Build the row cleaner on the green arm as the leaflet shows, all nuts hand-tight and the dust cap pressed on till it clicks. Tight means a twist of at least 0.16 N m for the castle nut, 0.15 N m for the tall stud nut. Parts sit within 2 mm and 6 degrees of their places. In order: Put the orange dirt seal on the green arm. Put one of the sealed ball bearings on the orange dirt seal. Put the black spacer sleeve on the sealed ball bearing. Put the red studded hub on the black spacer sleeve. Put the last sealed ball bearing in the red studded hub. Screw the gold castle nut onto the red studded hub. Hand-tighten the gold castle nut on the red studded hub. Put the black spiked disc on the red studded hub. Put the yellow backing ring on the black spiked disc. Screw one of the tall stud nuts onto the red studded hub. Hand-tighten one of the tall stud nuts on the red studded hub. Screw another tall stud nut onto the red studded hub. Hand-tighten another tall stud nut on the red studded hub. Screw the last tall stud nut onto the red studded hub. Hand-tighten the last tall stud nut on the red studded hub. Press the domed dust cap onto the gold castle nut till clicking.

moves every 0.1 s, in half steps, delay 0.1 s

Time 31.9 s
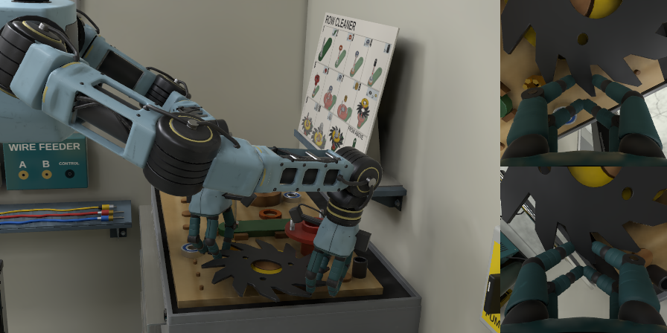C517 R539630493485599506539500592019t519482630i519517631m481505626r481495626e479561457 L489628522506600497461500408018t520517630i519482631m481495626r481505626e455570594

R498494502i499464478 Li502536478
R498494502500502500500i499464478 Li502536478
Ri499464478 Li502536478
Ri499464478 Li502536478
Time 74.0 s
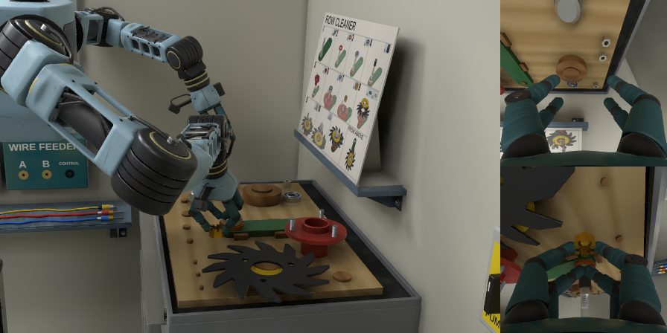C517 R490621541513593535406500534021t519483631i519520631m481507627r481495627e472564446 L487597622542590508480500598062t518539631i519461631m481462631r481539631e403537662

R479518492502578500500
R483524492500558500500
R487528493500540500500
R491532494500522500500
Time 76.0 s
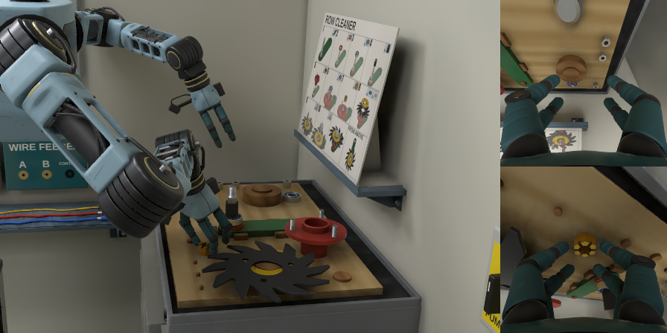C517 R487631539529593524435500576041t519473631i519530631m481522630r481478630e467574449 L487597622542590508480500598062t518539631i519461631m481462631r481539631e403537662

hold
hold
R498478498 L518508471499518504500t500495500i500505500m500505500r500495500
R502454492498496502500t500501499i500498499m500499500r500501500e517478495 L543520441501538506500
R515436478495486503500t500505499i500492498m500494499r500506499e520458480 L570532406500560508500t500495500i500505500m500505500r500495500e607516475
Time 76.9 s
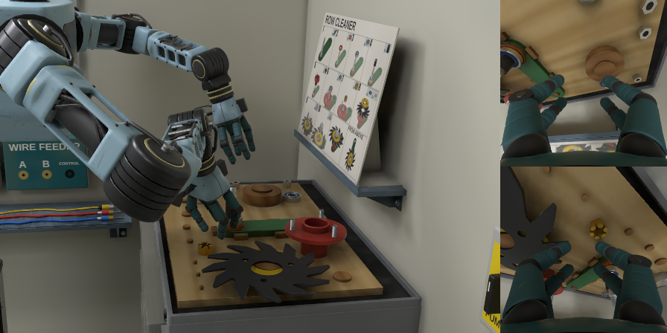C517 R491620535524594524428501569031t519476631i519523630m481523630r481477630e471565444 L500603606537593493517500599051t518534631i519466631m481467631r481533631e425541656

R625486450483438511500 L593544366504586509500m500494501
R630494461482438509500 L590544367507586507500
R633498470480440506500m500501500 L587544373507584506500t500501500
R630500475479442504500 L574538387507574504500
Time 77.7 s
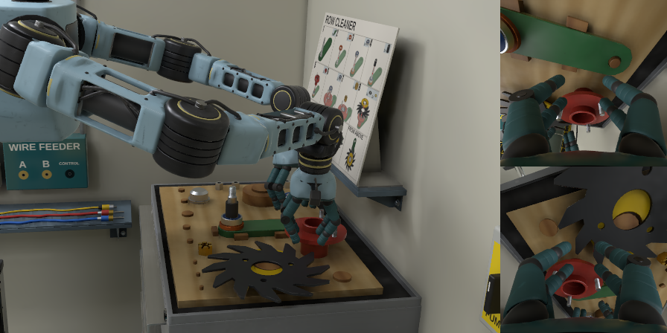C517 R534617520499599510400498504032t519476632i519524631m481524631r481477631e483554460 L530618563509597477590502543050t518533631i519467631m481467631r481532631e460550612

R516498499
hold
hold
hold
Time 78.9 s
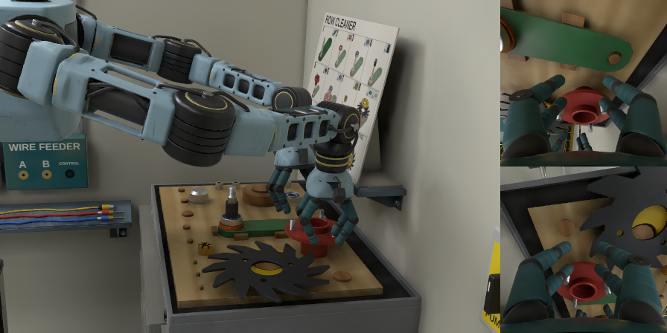C517 R542617519499600505400500491032t519476632i519524631m481524631r481477631e485553466 L531618561509597478592501540050t518533631i519467631m481467631r481532631e460550612

R498516502 L498516502500500498500
R498528502 L498526502e503508486
R498532502 L500532502e501510484
R498532502500500498500 L498532502
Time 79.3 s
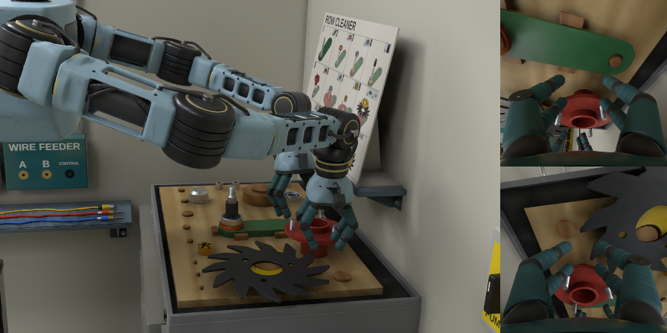C517 R542620520499600505400500491032t519476632i519524631m481524631r481477631e484554467 L531622562509597478592500540050t518533631i519467631m481467631r481532631e460551611

R498526502 L498528500
R498518502 L496518501
R496512501 L496512499
R495506503 L498504498
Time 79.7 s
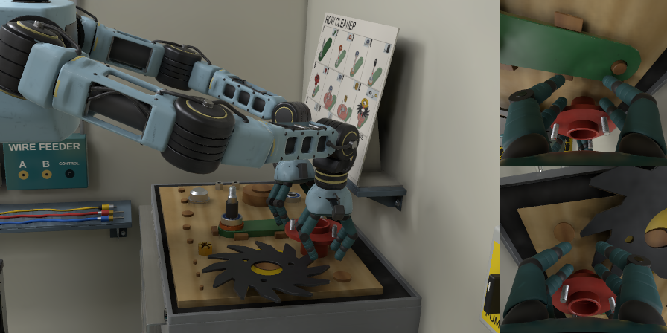C517 R542625520500600505400500491032t519476632i519524631m481524631r481477631e484556468 L532626562510597478592500540050t518533631i519467631m481467631r481532631e460553609

R496500507 L499500494
R495498513 L500498490
R497498516 L502498488
R495498515 L502498488
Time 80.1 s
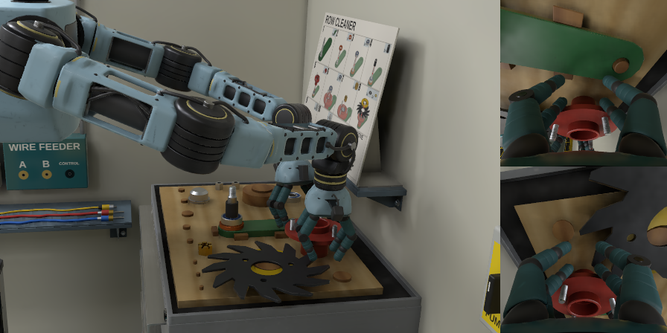C517 R542625521500600505400500491032t519476632i519524631m481524631r481477631e484557469 L532627560510597478592500540050t518533631i519467631m481467631r481532631e461554607

R495498513 L503498486
R495498513 L501498486
R497498514r500499500 L501498486r500499501
R497496514 L501496486498502500500
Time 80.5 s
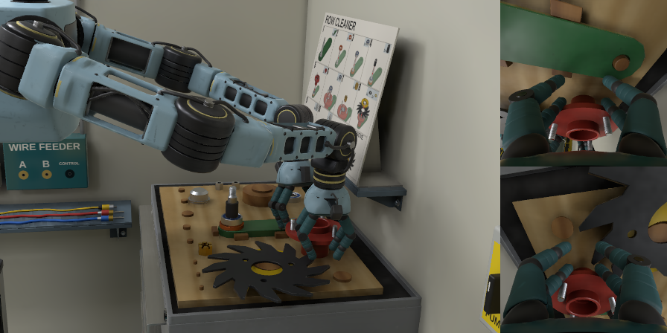C517 R542626522500600505400500491032t519476632i519524631m481524631r481476631e484557470 L533627559510597478592500540050t518533631i519467631m481466631r481535631e461554605

L498496487
R495496513 Lr500496500
Lm500502500r500495500
Lr500494500
Rr500500499 Lr500493500
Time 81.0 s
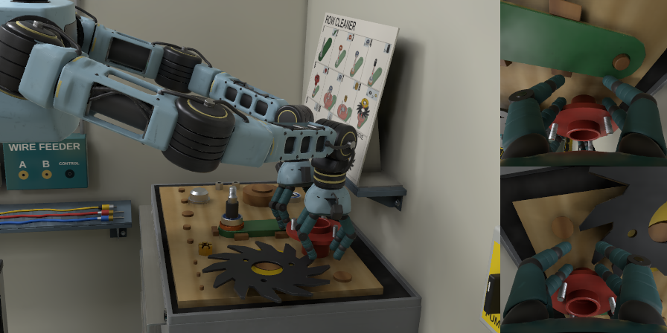C517 R542626522500600504400500491032t519476632i519524631m481524631r481476631e484557471 L533627559510597478592500540050t518533631i519467631m481466631r481537632e461554604

R495490513 L498488487r500493499
R493482513 L497480487m500503500r500492499
R493472513 L495470487
R487462512 L488462487m500503499r500491499
R476448516r500502500 L477448491r500490499
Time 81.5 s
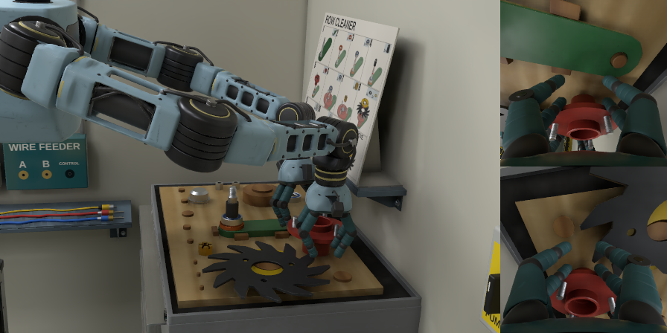C517 R542624522499600504400500491032t519476632i519524631m481524631r481474631e484556470 L534625559509597478592500540050t518533631i519467631m481466631r481537632e461553605

R461438521 L464438497
R445424532r500503500e504474480 L447424508r500488498e490464567
R430416543r500504499 L431416519m500503500e481458582
R416408552 L419410528r500487498e469456592
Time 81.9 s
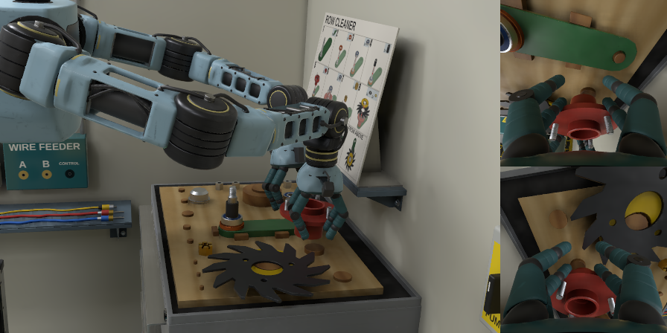C517 R536614524500600504400501491032t519476632i519524631m481523631r481474632e484554465 L528616561510597479592500540050t518533631i519467631m481467631r481537631e460549614

R409406555 L412408531r500487498e464456587
R405406556r500504499 L407408534r500486498e459460579
R402412558r500505499 L405414536
R398432561r500505498 L401432537r500485498
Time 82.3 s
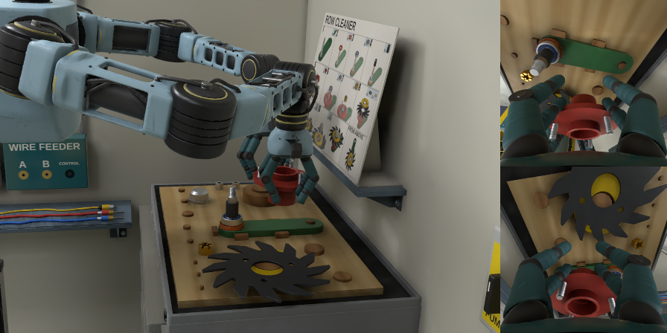C517 R522599532501600504400501491032t519476632i519524631m481524631r481475632e485549462 L513601569510597478591499540050t518533631i519467631m481466631r481536631e453541632

R396452560 L398452538
R401476557r500505498 L405478534r500485497
R414492550m500500499 L419494528m500504500r500484497
R435502540 L439504518
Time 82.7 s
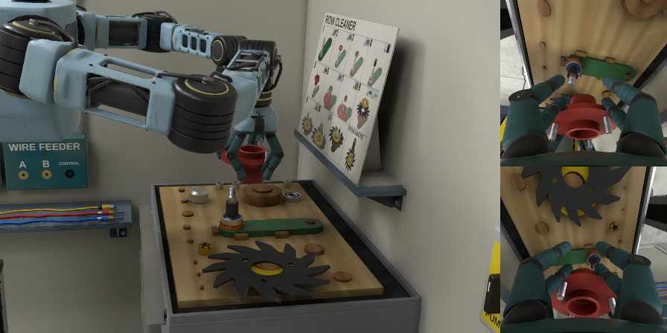C517 R505593540501600504400501491032t519476632i519524631m481525631r481475631e486548464 L496594577510597478591499540050t518533631i519467631m481466631r481535631e441538646

R453504529 L458504508m500505500
R472500519 L476502497r500484497
hold
Rm500499500 Lm500506499
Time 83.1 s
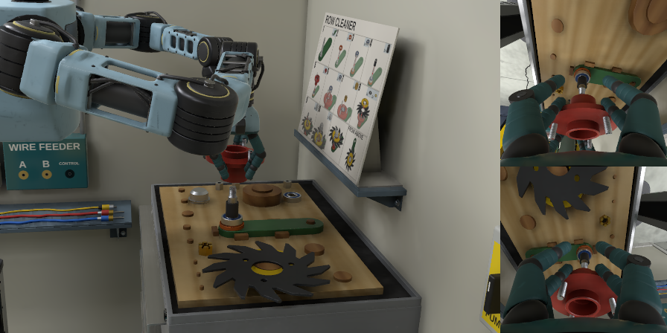C517 R499594544500600503400501491032t519476632i519524631m481525631r481476631e486550467 L490596581510597478592500540050t518533631i519467631m481465631r481534631e434539651

Lm500507499r500484497
Rm500498500
R492494511 L495494487m500507499r500483497
R492506509r500505499 L495506487
R490520508 L493522486m500508499
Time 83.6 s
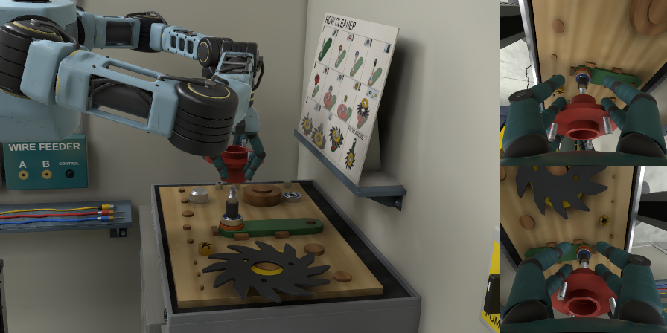C517 R498594544500600504400500491032t519476632i519524631m481525631r481476631e486550467 L490596581509597478592501540050t518533631i519467631m481466631r481534631e434539651

R489538506 L493542484
R489552504 L491556484r500482497e507516493
R491560506 L493562484
R493562507 L495562485
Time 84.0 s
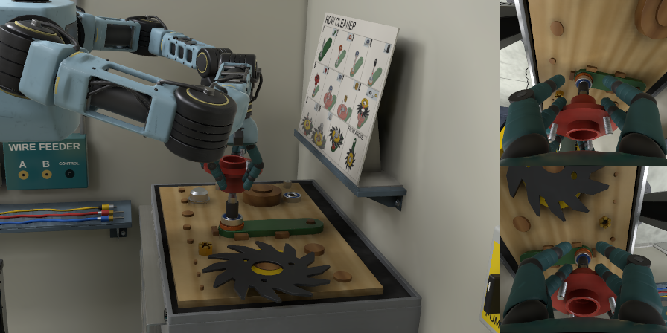C517 R498601544500600504400500491032t519476632i519524631m481525631r481476631e485553466 L489603581509597478592501540050t518533631i519467631m481466631r481534631e434541651

R494552509m500498499 L497554487m500508499
R494540509m500497499 L497540487m500509499r500482497
R494520509r500506498 L497522487
hold
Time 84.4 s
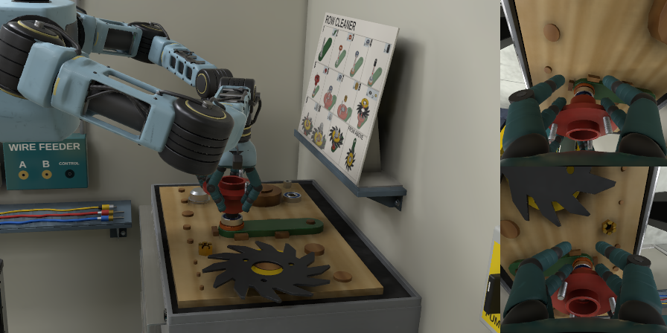C517 R498612543499600503400500491032t519476632i519524631m481525631r481476631e483557466 L489614580509597478592501540050t518533631i519467631m481466631r481534631e435545650

R494496509 Lr500481497
hold
Lm500510499
hold
R494496509m500496499r500505498 L498498487
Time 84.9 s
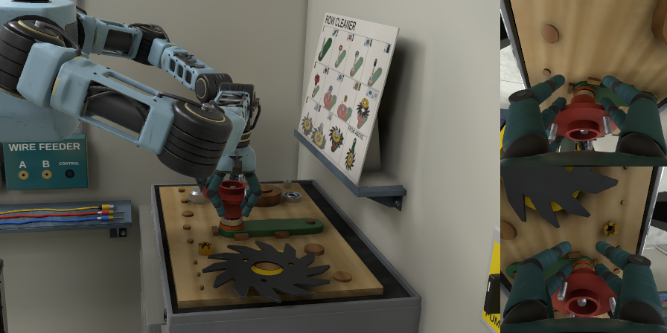C517 R497614543500600504400500491032t519476632i519524631m481525631r481476631e483558466 L488616580509597478592501540050t518533631i519467631m481466631r481534631e435546649

R494502509 L498502487
R494506509 L498506487m500510499r500480496
R496508509 L499508485
R496508509 L499508485
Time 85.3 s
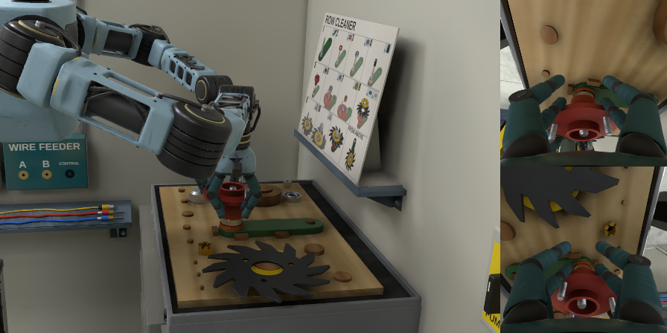C517 R497615543500600504400500491032t519476632i519524631m481524631r481476631e483558466 L489617581509597478592501540050t518533631i519467631m481466631r481534631e435546649

R494510509 L497510487m500511499
R494508509 L497510487
R492506509r500506499 L497508487
R492502509
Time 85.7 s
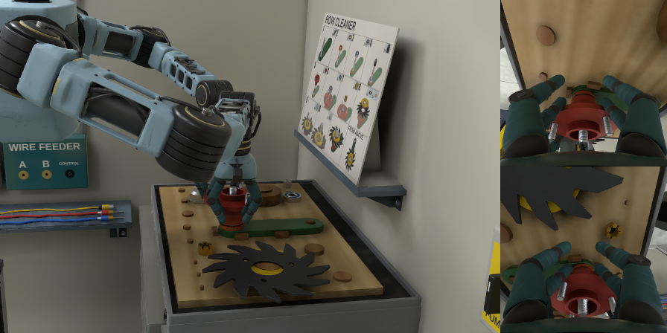C517 R498618543500600504400500491032t519476632i519524631m481524631r481475631e483559466 L489620580509597478592501540050t518533631i519467631m481466631r481534631e435547649

hold
R494496509 L497496487m500511498
Rr500507499
Lm500511498r500480495
hold
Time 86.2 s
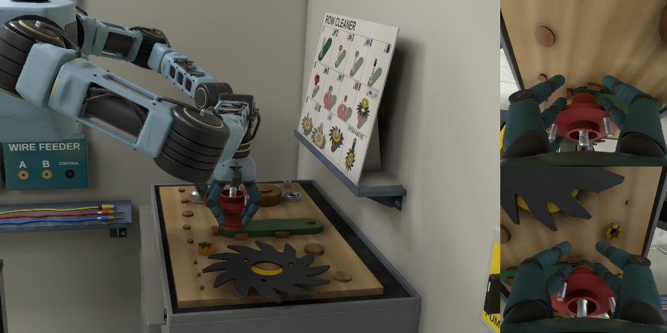C517 R498619543500600504400500491032t519476632i519524631m481524631r481476631e482560466 L489621580509597478592500540050t518533631i519467631m481467631r481533631e435548649

R495496505 L495496493
R496496499 L493496496
R495496493 L491496502
R496496489 L489494506r500482496
R495494485m500497500 L488494510r500487497
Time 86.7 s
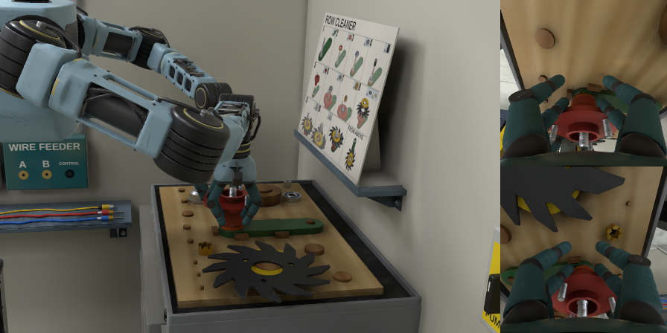C517 R498619543500600505400500491032t519476632i519524631m481524631r481477631e482560465 L488621581509597478592500540050t518533631i519467631m481472630r481525630e434548649

R497496483 L488494508m500502500r500492498
Rm500501501r500502499 L491496504m500495501r500497499
Rm500502501r500496501 L496498501m500491501r500501501
R499500496m500502500r500495501 Lr500504501
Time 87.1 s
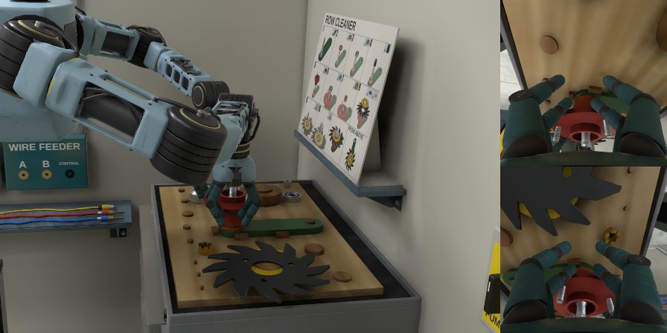C517 R497618541500600505400500491032t519476632i519524631m481522631r481482630e482559463 L487620583509597477592500539050t518533631i519467631m481474630r481519628e433547651

Rm500502500r500495501 Lr500507502
Lr500509502
Lr500510501
Lr500508501
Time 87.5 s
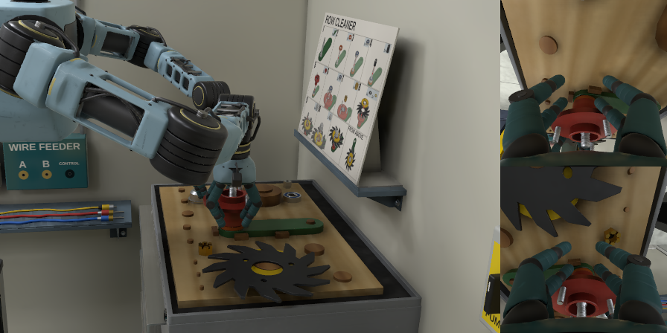C517 R498618540500600505400500491032t519476632i519524631m481524631r481477631e482560463 L487620583509597477592500539050t518533631i519467631m481468631r481526630e432547651

R498498498 L498498498
Lr500503500
Lr500502500
R498498498
hold
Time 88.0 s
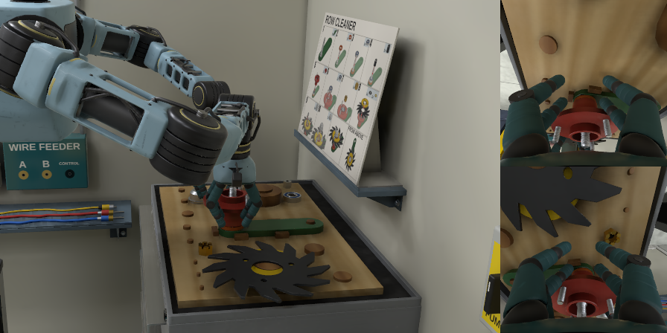C517 R498618540500600505400500491032t519476632i519524631m481524631r481477631e482559463 L487620583509597477592500539050t518533631i519467631m481468631r481533631e433547650

hold
R499476496502504500500 L498476500500498500500
R502454488504512501500 L504454509498492498500t500503500i500497500m500496500r500503500
R512444472510534500500e498476461 L525450540493468494500
R520448453515558499500 L551462572487442491500r500503500
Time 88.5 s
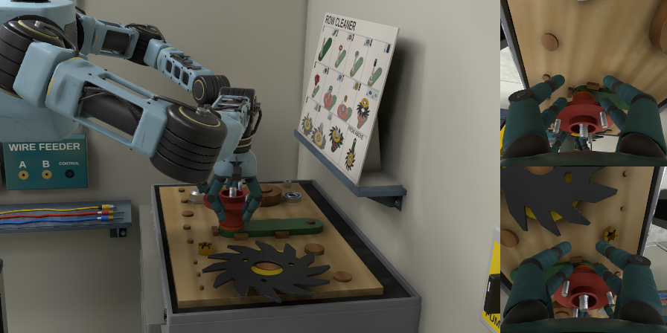C517 R498613539500600507400500495032t519476632i519524631m481524631r481477631e482558461 L488616584511597477591500542052t518534631i519466631m481466631r481534631e432546651

R528454434521582496500 L583478593482420486500
R531460421524598495500 L611490598481406482500e482496511
R533462411525606489500 L626504595484400478500
R531462408524608484500 L631514590487398475500
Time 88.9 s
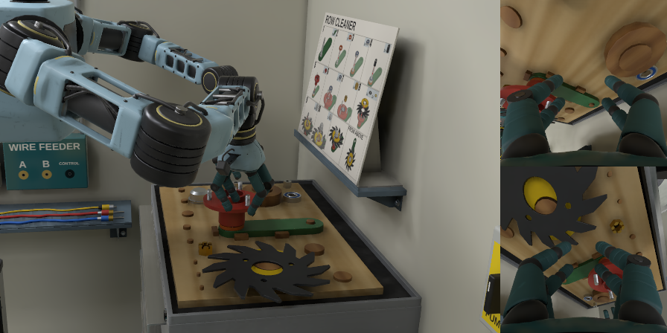C517 R503605528509598517411501545032t519476632i519524631m481524631r481476631e478555447 L504612600530593477560500580055t518536631i519465631m481464631r481536631e426545655

R529462410520608482500 L628524581491398472500
R524464413517604479500 L620530571496402471500
R519470426512590480500 L601530557499418473500
R514476442508570483500 L577524542500436478500
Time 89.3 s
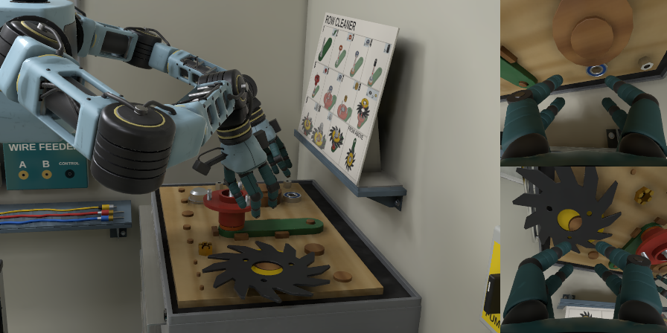C517 R509599512533593516456500590032t519476632i519524631m481524631r481476631e468552432 L527617615551586498504500600055t518536631i519464631m481464631r481536631e431548651

R507486465504542491500 L546514524501460486500
R501492484501520494500 L518506510
hold
hold
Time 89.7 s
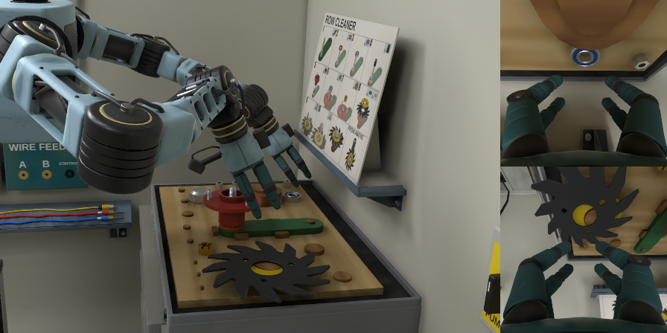C517 R511596506541591509480499598032t519476632i519524631m481524631r481476631e464551429 L535619619556582510481501598055t518536631i519464631m481464631r481536631e437553646

hold
hold
hold
R500500500
R500500502
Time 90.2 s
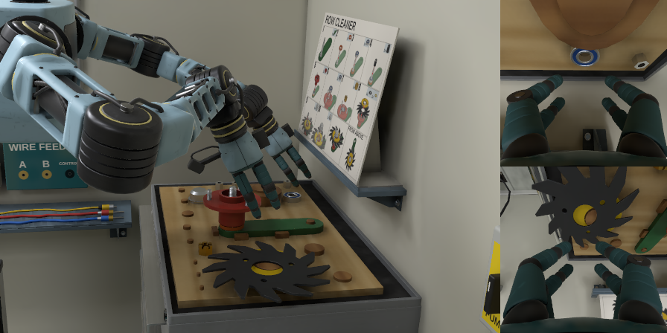C517 R511596506542591509480500598032t519476632i519524631m481524631r481476631e464551429 L535619619557582511481500598055t518536631i519464631m481464631r481536631e437553646

R498500502
hold
hold
L500516500502500500500
L502532502
